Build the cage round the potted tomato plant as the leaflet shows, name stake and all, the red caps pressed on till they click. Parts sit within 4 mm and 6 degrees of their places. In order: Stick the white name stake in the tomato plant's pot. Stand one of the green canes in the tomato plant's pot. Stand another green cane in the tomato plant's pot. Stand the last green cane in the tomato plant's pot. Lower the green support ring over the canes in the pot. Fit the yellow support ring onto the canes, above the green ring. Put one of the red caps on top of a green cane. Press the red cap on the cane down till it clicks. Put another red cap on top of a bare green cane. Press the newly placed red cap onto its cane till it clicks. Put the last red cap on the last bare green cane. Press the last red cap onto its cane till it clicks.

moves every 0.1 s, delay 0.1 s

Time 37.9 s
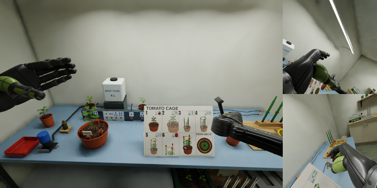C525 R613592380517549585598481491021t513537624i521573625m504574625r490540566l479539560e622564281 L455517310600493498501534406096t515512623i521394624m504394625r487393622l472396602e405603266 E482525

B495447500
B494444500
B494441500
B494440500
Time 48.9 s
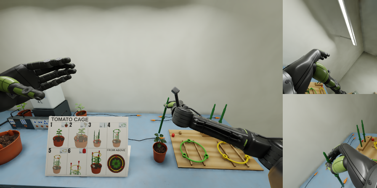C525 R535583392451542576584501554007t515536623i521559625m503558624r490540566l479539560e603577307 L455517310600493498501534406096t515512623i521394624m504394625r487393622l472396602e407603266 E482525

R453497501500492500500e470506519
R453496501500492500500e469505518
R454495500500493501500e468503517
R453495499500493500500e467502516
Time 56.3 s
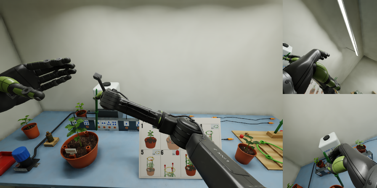C525 R439569387417543536540501592007t515536623i521559625m503558624r490540566l479539560e539572326 L455517310600493498501534406096t515512623i521394624m504394625r487393622l472396602e408603266 E482525

R459495494500492501500e465490492
R467496495500495500500
R476497495500497500500
R488497497
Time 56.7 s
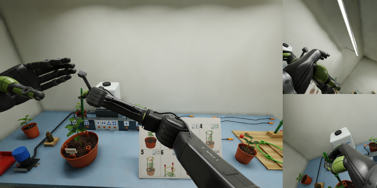C525 R422567385413543526529501596007t515536623i521559625m503558624r490540566l479539560e526567322 L455517310600493498501534406096t515512623i521394624m504394625r487393622l472396602e408603266 E482525

hold
hold
hold
hold
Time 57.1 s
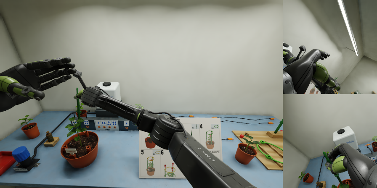C525 R419566385413542525528501596007t515536623i521559625m503558624r490540566l479539560e522566321 L455517310600493498501534406096t515512623i521394624m504394625r487393622l472396602e408603266 E482525

hold
hold
hold
hold
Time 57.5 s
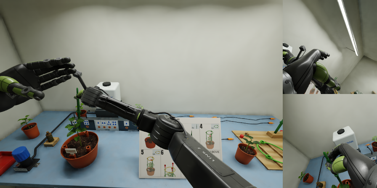C525 R419567385413542525528501596007t515536623i521559625m503558624r490540566l479539560e522566321 L455517310600493498501534406096t515512623i521394624m504394625r487393622l472396602e408603266 E482525

hold
hold
R502502497503500497500
R501505495505500493500
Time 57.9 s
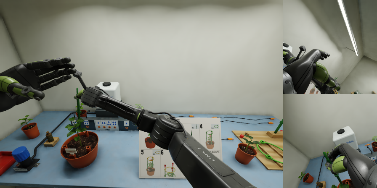C525 R419567384413542525528501596007t515536623i521559625m503558624r490540566l479539560e522566321 L455517310600493498501534406096t515512623i521394624m504394625r487393622l472396602e408603266 E482525

R501509494505500491500
R501510494504500492500
R502510496503500495500
R502510498
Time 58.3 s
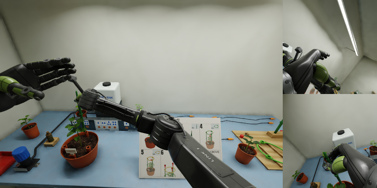C525 R419571383418550528528492596007t515536623i521559625m503558624r490540566l479539560e522567321 L455517310600493498501534406096t515512623i521394624m504394625r487393622l472396602e408603266 E482525

R502512499
R502514499
R502517499
R501516500
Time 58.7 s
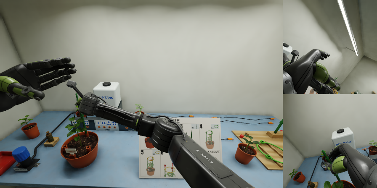C525 R419576382419551529527489596007t516536623i521560626m503557624r490540566l479539560e522570321 L455517310600493498501534406096t515512623i521394624m504394625r487393622l472396602e408603266 E482525

R501513500t498499502i500497500m501503503
R501509500t497498502i499496499m502504503
Rt497498503i499494499m503504504
Rt498500501i499494498m501501500
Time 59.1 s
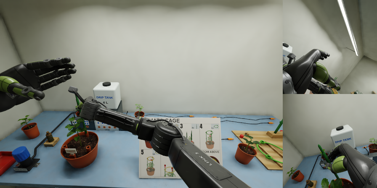C525 R419581383419551529527490596010t515534625i521559626m504559626r490540566l479539560e522573320 L455517310600493498501534406096t515512623i521394624m504394625r487393622l472396602e408603266 E482525

Rt500503500m499498499
Rt501506497i500498499m498498498
R502499499
hold
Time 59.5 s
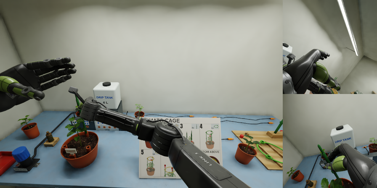C525 R419581383419551529527490596010t513533626i520556625m504559626r490540566l479539560e522573320 L455517310600493498501534406096t515512623i521394624m504394625r487393622l472396602e408603266 E482525

hold
hold
hold
hold
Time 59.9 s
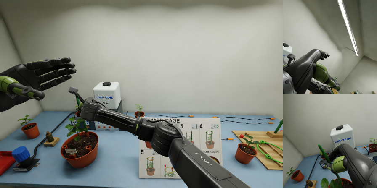C525 R419582382419551529527490596008t513535625i521557625m504559626r490540566l479539560e522573320 L455517310600493498501534406096t515512623i521394624m504394625r487393622l472396602e408603266 E482525

hold
Rt498485500i500507500m500507499
Rt499484499i499507500
Rt499483499m500507499
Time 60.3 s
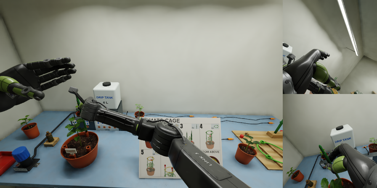C525 R419582382419551529527490596011t513532625i521557625m504560625r490540566l479539560e522573320 L455517310600493498501534406096t515512623i521394624m504394625r487393622l472396602e408603266 E482525

Rt500493499i500507499m500509500
Rt500500501i501508500m500507501
Rt500503501i501508501
Rt500503500
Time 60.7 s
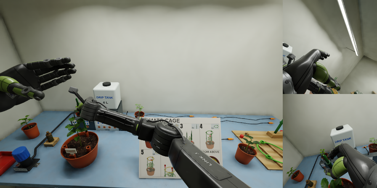C525 R419582383419551529527490596036t512518624i520568624m504571625r490540566l479539560e522573320 L455517310600493498501534406096t515512623i521394624m504394625r487393622l472396602e408603266 E482525

Rt500502500
hold
hold
hold
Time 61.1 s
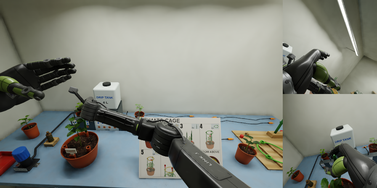C525 R419582383419551529527490596036t512521624i521572626m504573625r490540566l479539560e522573320 L455517310600493498501534406096t515512623i521394624m504394625r487393622l472396602e408603266 E482525

R503499498500500502500e504498501
R505498496500500504500e506502502
R508498494501499506500e511508503
R510499492502499509500
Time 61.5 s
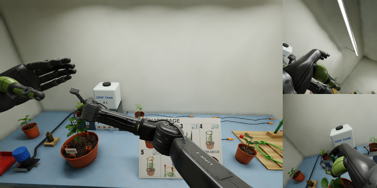C525 R420582382418549529528490596036t512521624i521572626m504573625r490540566l479539560e524573321 L455518310600493498501534406096t515512623i521394624m504394625r487393622l472396602e408603266 E482525

R512498492502499511500
R512498491502499511500
R511498491502499511500
R509498492502499510500
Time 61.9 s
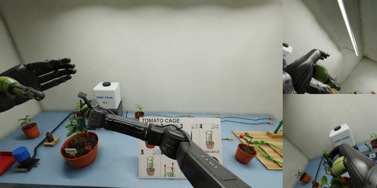C525 R423581379411536529527492596036t512521624i521572626m504573625r490540566l479539560e531580322 L455517310600493498501534406096t515512623i521394624m504394625r487393622l472396602e408603266 E482525

R507499495501499506500
R504499497501500504500
hold
R501499498
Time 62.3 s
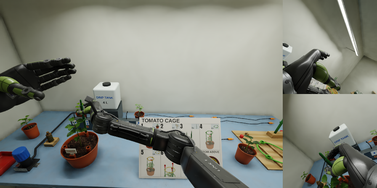C525 R426580377408526528527493596036t512521624i521572626m504573625r490540566l479539560e535586321 L455517310600493498501534406096t515512623i521394624m504394625r487393622l472396602e408603266 E482525

hold
hold
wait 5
R502498498
R503496496502500500500
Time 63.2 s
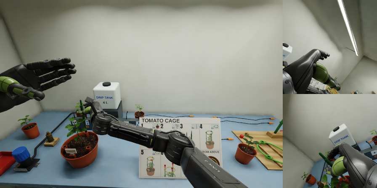C525 R426580376408525529528493596036t512521624i521572626m504573625r490540566l479539560e535586321 L455517310600493498501534406096t515512623i521394624m504394625r487393622l472396602e408603266 E482525

R504494495503500501500
R504494495503500501500
R503496496
R502497497501500500500
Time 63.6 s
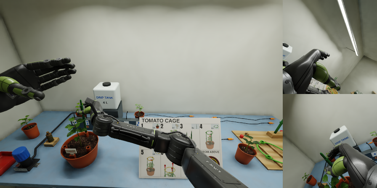C525 R427578375407524530528489595036t512521624i521572626m504573625r490540566l479539560e536587321 L455517310600493498501534406096t515512623i521394624m504394625r487393622l472396602e408603266 E482525

hold
hold
Rt501509500i500493500m500494500
Rt502514500i501493501m500493501
Ri501493501m500492501
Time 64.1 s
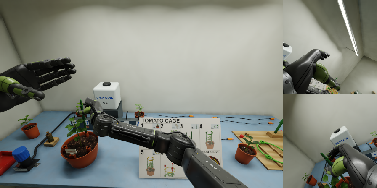C525 R427578375407524530528489595033t512523625i521571626m504571626r490540566l479539560e536587321 L455517310600493498501534406096t515512623i521394624m504394625r487393622l472396602e408603266 E482525

Ri500492500m500491500
Rt500503500i499493499m500492499
Rm500495499
Ri500498499
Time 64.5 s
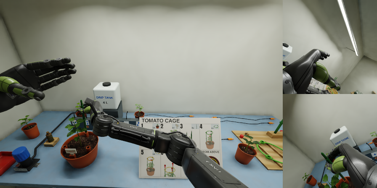C525 R427578375407524530528489595010t514535625i521560626m504560626r490540566l479539560e536587321 L455517310600493498501534406096t515512623i521394624m504394625r487393622l472396602e408603266 E482525

Rt500502499m500497499
Rt500503498m500496498
Rt501504498m501495497
hold
Rt501505499
R501498499
